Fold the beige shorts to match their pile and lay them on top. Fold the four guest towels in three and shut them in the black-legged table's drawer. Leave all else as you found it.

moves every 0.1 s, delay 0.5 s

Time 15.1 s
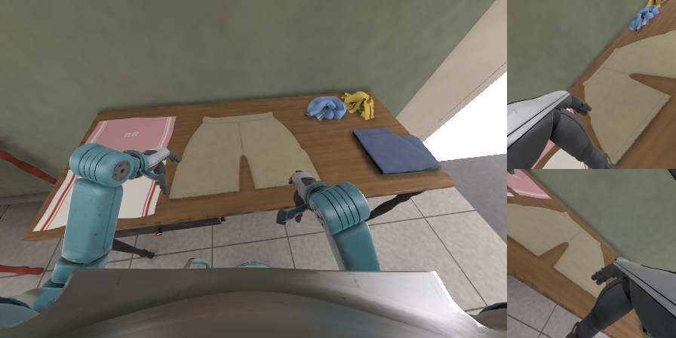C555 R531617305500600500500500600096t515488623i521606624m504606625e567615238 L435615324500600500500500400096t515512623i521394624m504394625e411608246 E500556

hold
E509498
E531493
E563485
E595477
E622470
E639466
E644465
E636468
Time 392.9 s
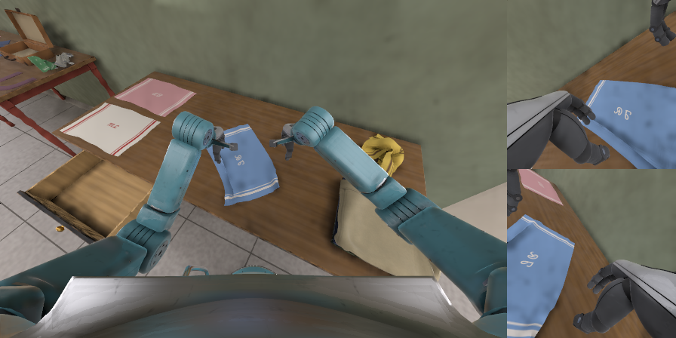C555 R529616353500600500498500600052t515514624i521580625m504580625e584591285 L470616350500600500501500400052t515487625i521420625m504419625e438605272 E500555

hold
R494512506500493500500 L500512496500493500500e494502496
R487525513500487500500 L501524493500486500500e488503493
R483530516500484500500 L500531491500484500500e487503492
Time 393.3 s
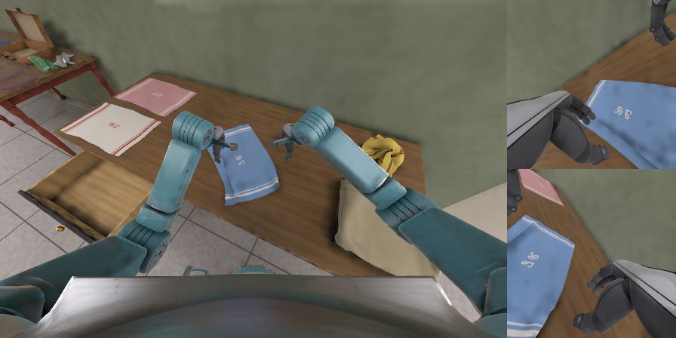C555 R529616353500600500498500600052t515514624i521580625m504580625e584591285 L470616350500600500501500400052t515487625i521420625m504419625e438605272 E500555

R483530516500483500500 L500530491500484500500e489502494
R484530516500483500500 L500530491500483500500e491501496
R485530514500485501500 L500529492501484500500e496502495
R490525509501490501500 L500525495501490500500e499503494
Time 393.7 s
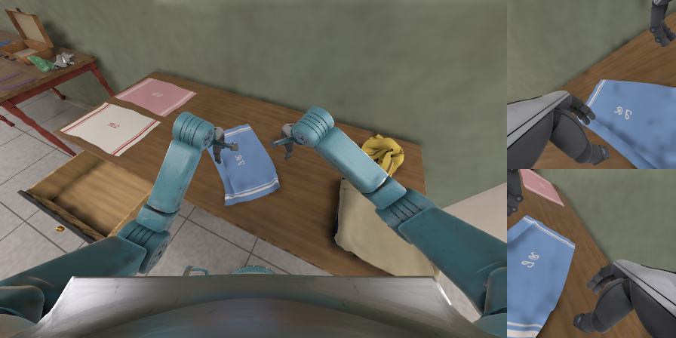C555 R527619355500600500492500600052t515514624i521580625m504580625e583592286 L471619349500600500508500400052t515487625i521420625m504419625e436606271 E500555

R496522503 L501521498e496501498
R499520500 L501519499e492499501
R500519500 L500519500e494499500
R500519500 L500519500e498501498
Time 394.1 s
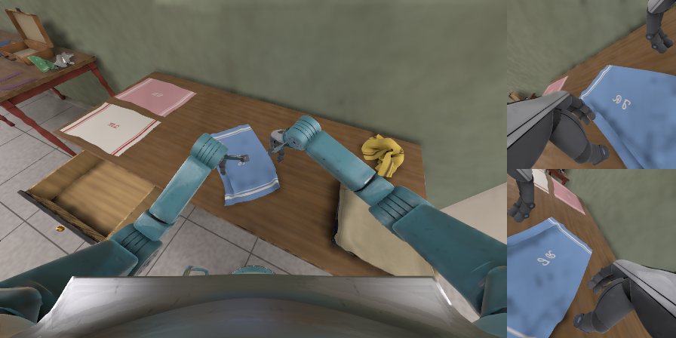C555 R520632362500600500468500595052t515514624i521580625m504580625e579591288 L471632345500600500532500405052t515487625i521420625m504419625e433606268 E500555

R500518500 L501518500
R500512500 L500512500
hold
L500500500
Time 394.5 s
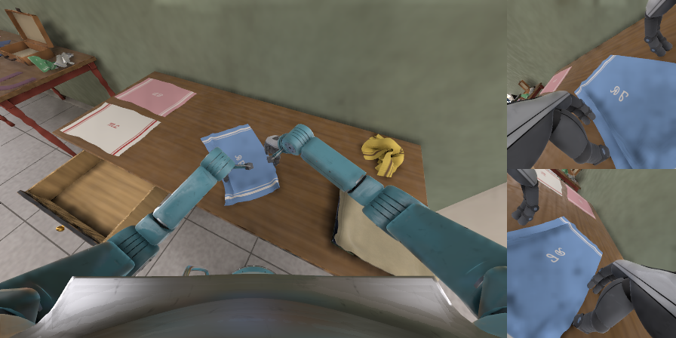C555 R519641363500600500463500593052t515514624i521580625m504580625e577593287 L471641344500600501537501407052t515487625i521420625m504419625e431606268 E500555

hold
R500500500
R500501500 L500501500
R500502500 L500502500
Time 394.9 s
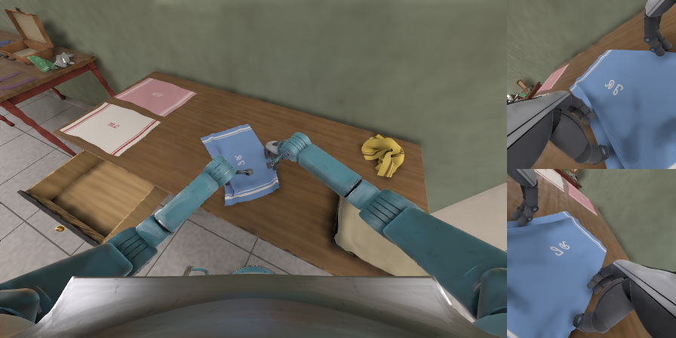C555 R519647363500600500463499593052t515514624i521580625m504580625e576594286 L471647344500600501537501407052t515487625i521420625m504419625e431607267 E500555

R500503500 L500503500
R500504500 L500503500
R500504500 L500503500
R500503500 L500503500
R500503500 L500504500
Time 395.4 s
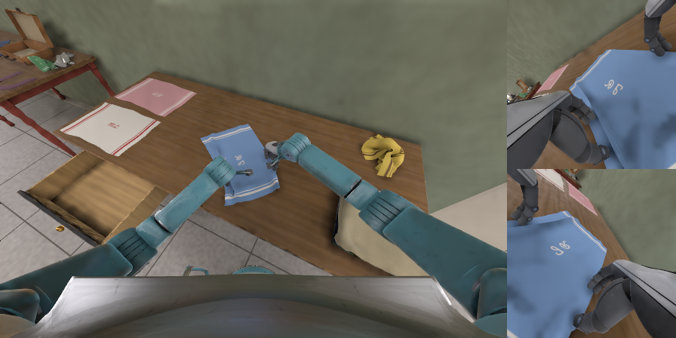C555 R519647363500600501463499593052t515514624i521580625m504580625e576594286 L471647344500600501537501407052t515487625i521420625m504419625e431607267 E500555

R500504500 L500504500
R500504500 L500504500t501500500
R500505500
hold
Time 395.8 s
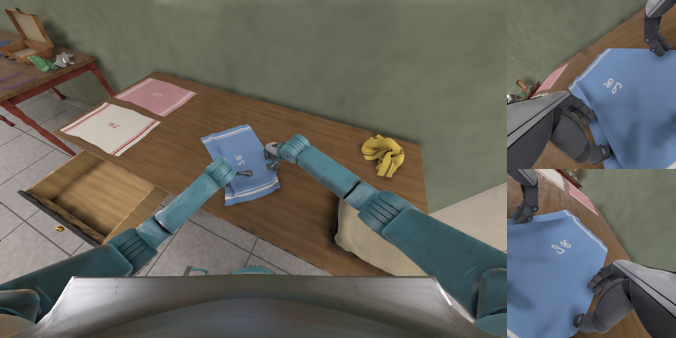C555 R519649363500600501463499593052t515514624i521580625m504580625e576594286 L471649344500600501537501407052t515487625i521420625m504419625e431607266 E500555

hold
R501504499
Lt502499500
Lm501500500
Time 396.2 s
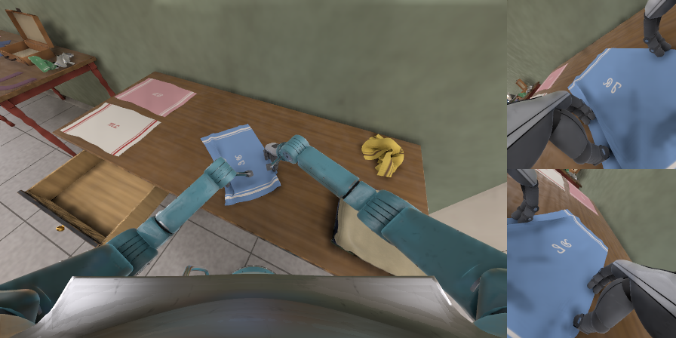C555 R518649364500600501463499593052t515513624i521580625m504580625e575594286 L471649345500600501537501407052t514487624i521420625m504420625e431607267 E500555

R501504500
hold
Rt501501500m500501501
L498504499
Rt502501500 L496504498
R501505500 L494504498t502499500
L493504498t501499500m499500500
L493504497
L493504497t498499500
L493505497
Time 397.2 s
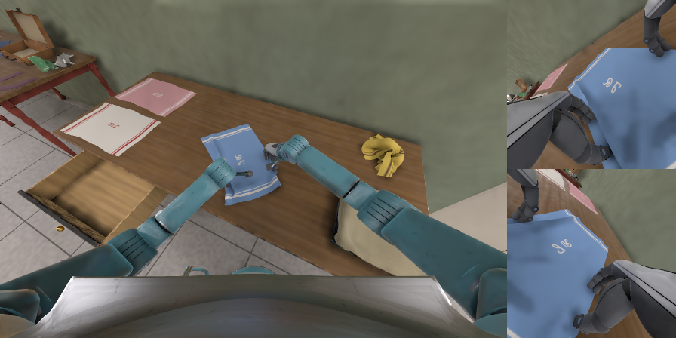C555 R518649364500600501463499593052t515513624i521580625m504580625e575594286 L471649344500600501537501407052t515487624i521420625m505420625e430607266 E500555

L493505497t497500500
Rm500502500 L492505497
L492505497t496500500
Rt502502501 L494504498
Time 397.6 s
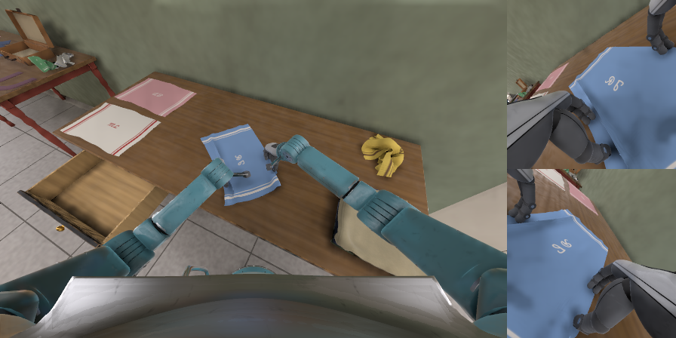C555 R518649364500600501463499593052t515513624i521580625m504580625e575594286 L469649344500600501537501407051t518486624i521420625m504420625e429608265 E500555

Lt496500500
hold
Lt497501501m500499500
hold
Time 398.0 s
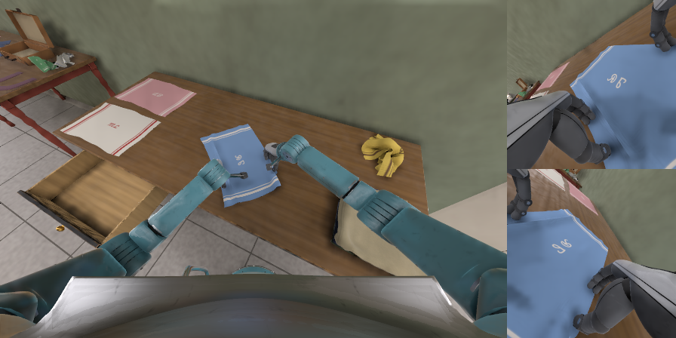C555 R518649364500600501463499593052t515513624i521580625m504580625e575594286 L467649343501600501537501407051t517486624i521420625m504420625e427608264 E500555

hold
R501504499 L498505499
Rt502502499
Rm499500500 Lt498502499
R500505500 L498505499m500501500
Rt501501500
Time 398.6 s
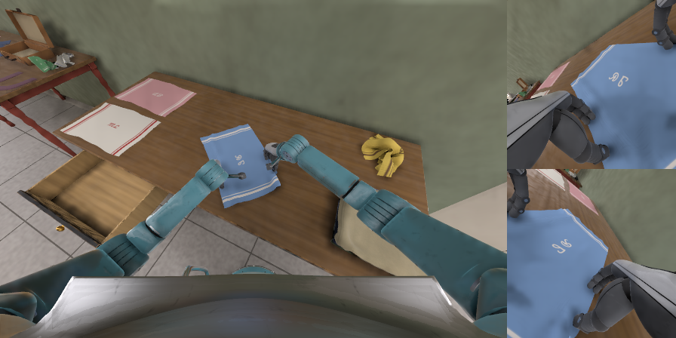C555 R518649364500600500463500593052t515513625i521580625m504581625e575594286 L466649342500600501537501407051t515486625i521420625m504419625e426608264 E500555

Rt501501500
hold
hold
Rt500501501m501500501
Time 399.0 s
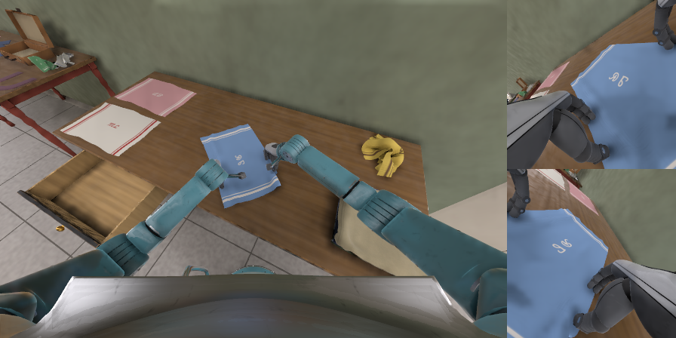C555 R518649364500600501463499593052t516514624i521580625m504581625e575594286 L466649342500600501537501407052t515487624i521420625m504419625e426608264 E500555

L498505499499500500500
Lt499501501
hold
Lm500500501
hold
Rt500500499 L499505499
hold
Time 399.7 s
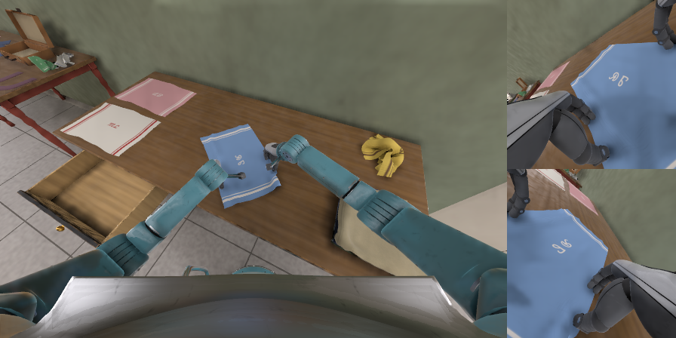C555 R518649364500600501463499593052t516514625i521580625m504580626e575594286 L466649343501600501537500407052t514487624i521420625m504420625e426608264 E500555

Lm500499500
Lt500501500
hold
Rt500501501
R501505499m500500499 Lt500501499
Rt499501501 L499505499499500501500
L499504499
L499504499
Rm500500501 L499505499
Lt500500501
Lm500499501
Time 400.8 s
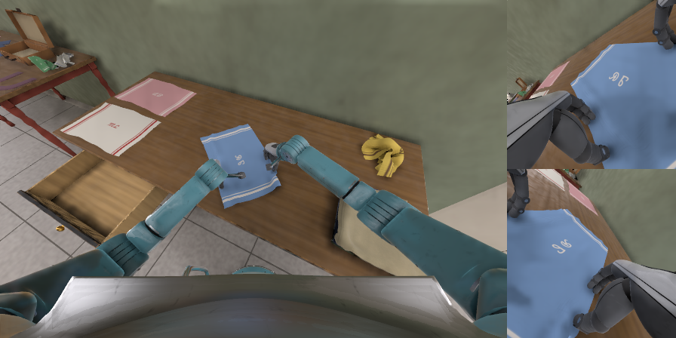C555 R518649364500600501463499593052t515514625i521580625m504580625e575594286 L466649343500600500537500407052t515487624i521420625m504420625e426608264 E500555

Lt501499501
Rt500499499 Li501499500
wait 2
Rm500501500 Li499500500
Rt500504500i500496500m500496500 Lt500496500i499504500m500504500
Rt500505501i500495500m500495500 L499505499t500495500i500505500m500505500
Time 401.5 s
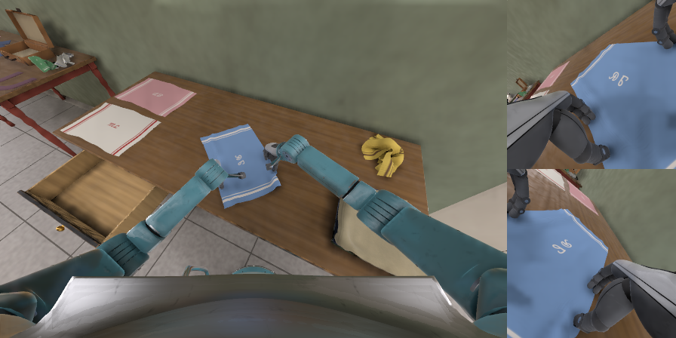C555 R518649364500600501463499593052t515514624i521580625m504580625e575594286 L466649343500600500537500407052t515487625i521420625m504420625e426608264 E500555

Ri500495500 Li500505500
R501506500t500505500i500495500m500495500 Lt500495500i500505500m500505500
Rt500505500i500495500m500495500 L499504500i500505500m500505500
R501505500t500501500i500495500m500495500 Lt500495500i500505500m500505500
Ri500495500m500495500 L499505500t500495500i500505500m500505500
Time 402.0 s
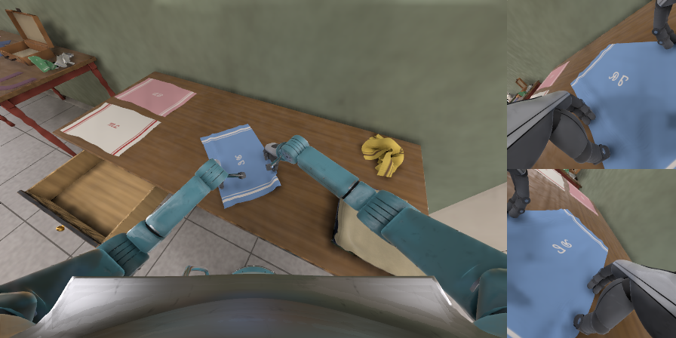C555 R518649364499600501463499593049t515514624i521577625m504577625e575595286 L466649342500600500537500407049t515486625i521422625m504422625e426608264 E500555

Ri500495500m500495500 Lt500494499i500505500m500505500
Ri500495500m500495500 Lt500493499i500505500m500505500
Ri500495500m500495500 L499504500i500505500m500505500
Ri500495500m500495500 Lt500495500i500505500m500505500
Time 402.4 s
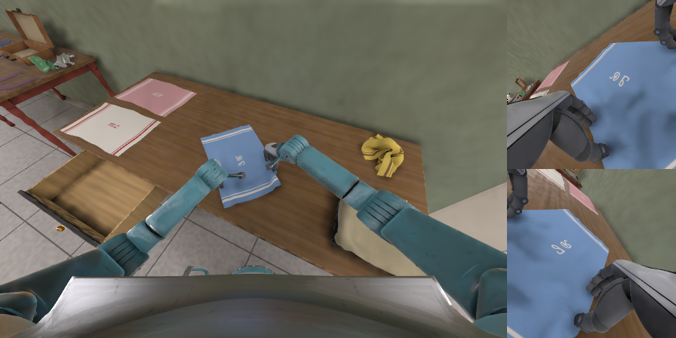C555 R518649364500600500463500593042t515515624i521572625m504571625e575594286 L466649342500600500537500407041t515484625i521427625m504428625e426608264 E500555

Ri500495500m500495500 L499505499t500496500i500505500m500505500
Rt501501500i500495500m500495500 Lt500496500i500506500m500505500
Ri500495500m500495500 Lt500495500i500506500m500505500
R502506500i500495500m500495500 Lt500495500i500506500m500505500
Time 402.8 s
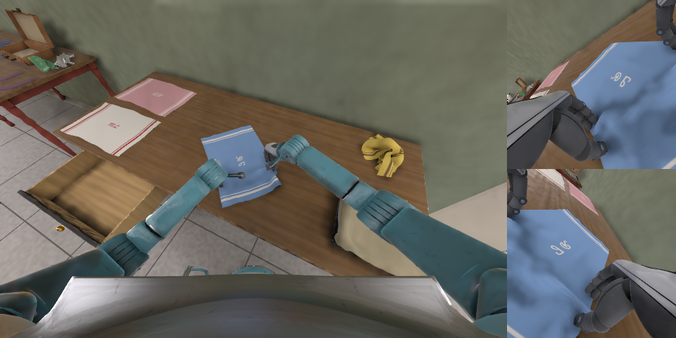C555 R518649364500600500463499593036t515514625i521566625m504566625e575594286 L465649342500600500537500407030t515479624i521432626m505434625e426608264 E500555

Ri500495500m500495500 L500505499t500495500i500506500m500505500
Ri500494500m500495500 Lt500494500i500506500m500505500
Ri500494500m500495500 Lt500494500i500507500m500505500
R502505499t500501500i500494500m500495500 Lt500494500i500507500m500505500
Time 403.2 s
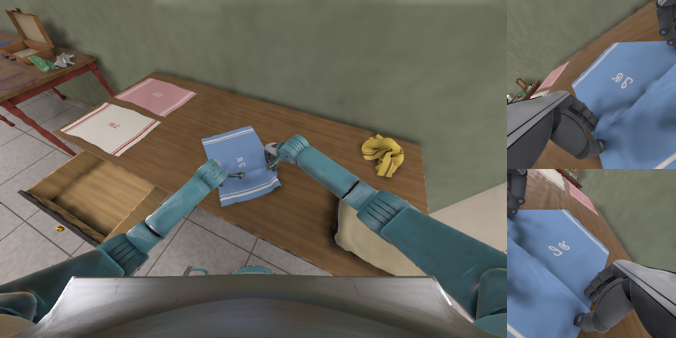C555 R518649364500600501463499593030t515514624i521560626m504560625e575594286 L465649343500600500537500407021t515475624i521438626m505440625e426608264 E500555

Ri500494499m500495500 Lt500494500i500507499m500505500
Ri500494499m500495500 Li500507498m500505500
R501506499t501515498i499493497m500497498 L499505499m500501499
Rt502530494i498486494m500494496 L499504499t502479493i498514494m500506497
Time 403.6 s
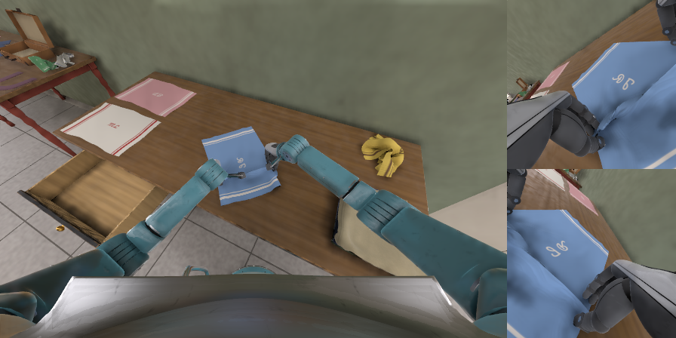C555 R518649364499600501463499593025t515514625i521554626m504554625e575594286 L465649343500600500537500407010t515470625i521445626m505446626e426608264 E500555

R501505500t504542487i497480489m501490494 Lt504466485i497523489m500510494
Rt504536486i497481488m501490494 Lt505460479i496527485m501512493
Rt503535485i497480488m502489495 Lt506463481
R501505500t504536485 Li496527485m501505497
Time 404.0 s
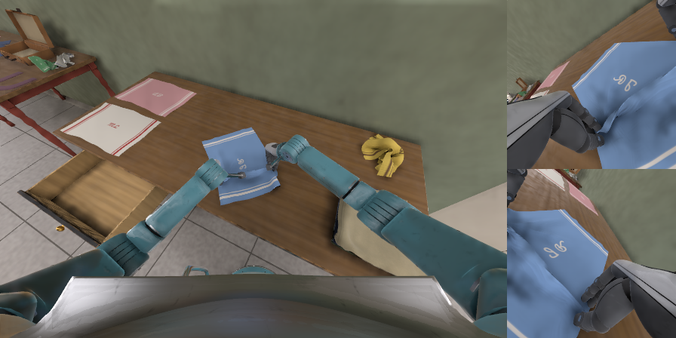C555 R518649364500600501463499593016t515516624i521546624m504548625e575595286 L465649342500600500537500407003t515468625i522450626m505451626e426608264 E500555

Lt507466482m501506497
Rt504537484 L499504500
Rt504537484
hold
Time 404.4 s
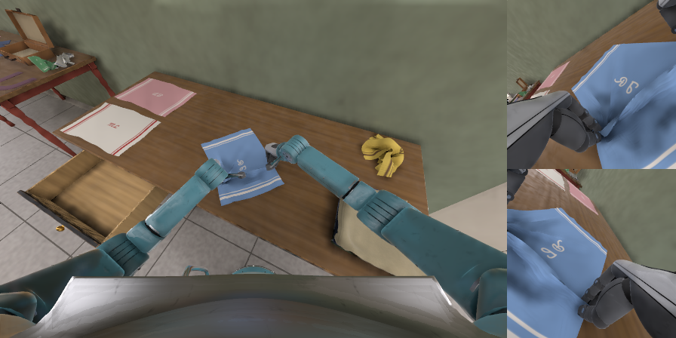C555 R518649364499600501463499593000t516529623i521543623m504544623e575594286 L465649342500600500537500407000t512460623i522452625m504458621e426608264 E500555

hold
R502502500 L499500499
R502497500i497479487 L499496499
R501493500 L499492500m500508495
R501489500 L500488500
R501488500 L500488500
R500488500 L500488500
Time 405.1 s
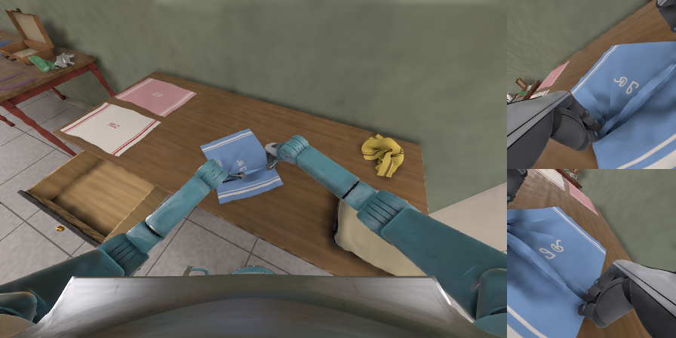C555 R518649364499600501463499593000t516529623i520544623m504543623e575595286 L465649342500600500537500407000t513460623i522452625m505456622e426608264 E500555

R500488501 L500488500
R500488501 L500488500
R500488500 L500488500
R500489500 L500489500
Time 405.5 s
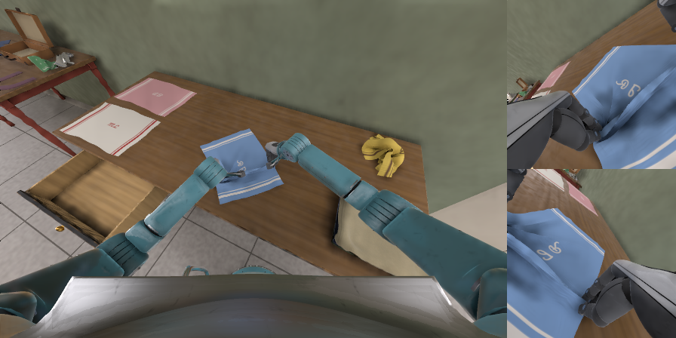C555 R519646363500600501463499593000t516530623i521544624m504543623e576594286 L465645342500600500537500407000t513459623i522452625m505457622e426607264 E500555

R500492500 L500492500
hold
hold
hold
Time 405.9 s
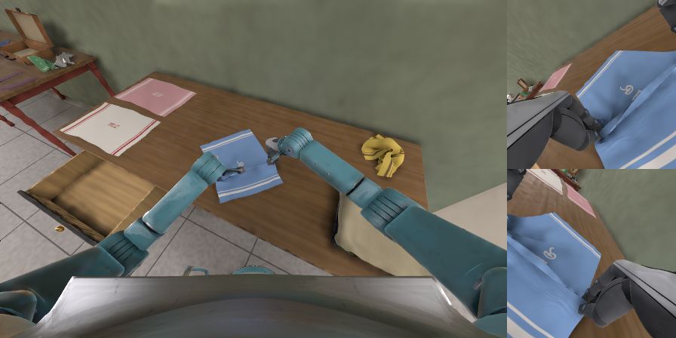C555 R519641363500600501463499593000t516530623i521544624m504543623e577593287 L465640342500600500537500407000t513459623i522452625m505457622e426607265 E500555

hold
hold
R501498499 L500498501
R503487497502502500500 L501487502502502500500
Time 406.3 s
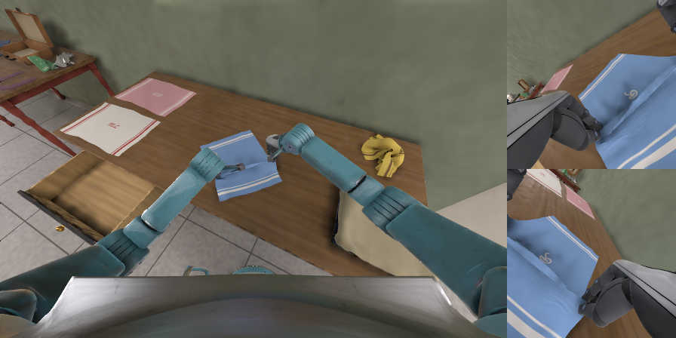C555 R519638363500600501463499593000t516530623i521544624m504543623e578592287 L465637342500600500537500407000t513459623i522452625m505457622e426607266 E500555

R505475495504505501500 L502475503504504500500
R505469493505506501500 L503469504505505501500
R506469493505505501500 L503468504505506501500e494493510
R506468494505505501500 L503469504505506501500e494492511
R506468493504506500500 L502469504505506501500
R505468493504506500500 L503468504505505501500
R505468494505505501500 L503468504506505501500
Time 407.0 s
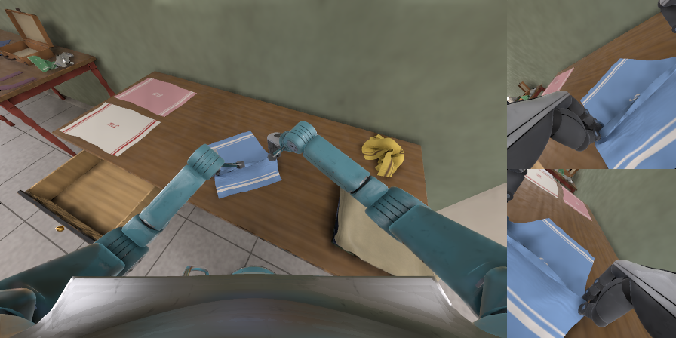C555 R520631362499600505467495594000t516530623i521544624m504543623e581593286 L466630343500600504533503406000t513459623i522452625m505457622e426605268 E500555

R506469494505505501500 L503469504506505501500t507466482
R506469493505506501500e506494503 L503469504505506501500
R505468493505506501500 L503468505505506501500
R505469493505506501500 L502469505505505501500m501508496
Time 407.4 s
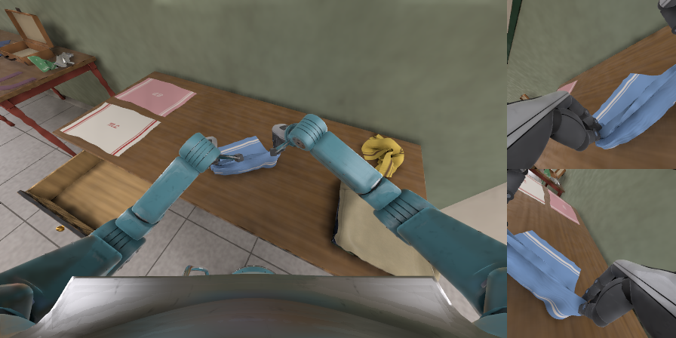C555 R522617359499599512475488596000t516530623i521544624m504543623e584592285 L467617345499599511525511404000t513459623i522452625m505457622e424602272 E500555

R506469493505505501500 L502469504505505501500
R506468493505505500500 L503468504505506501500
R506468494505506500500 L503468504505506501500m501508495e498487515
R505469494505506501500 L502469504505505501500e498487515
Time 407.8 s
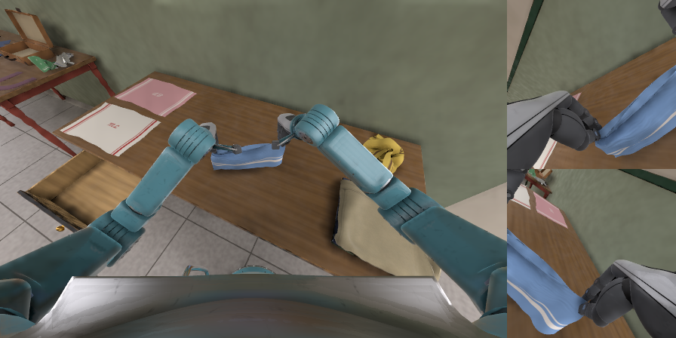C555 R525604357498598520483480597000t516530623i521545624m504543623e586590286 L468604347498598519517519403000t513459623i522452625m505457622e423599277 E500555

R505469494505506501500 L502469504506505501500e499487514
R505470493504505501500 L503471504505505501500
R504481496502503500500 L501481503503503501500
R502493499 L500493501501501500500
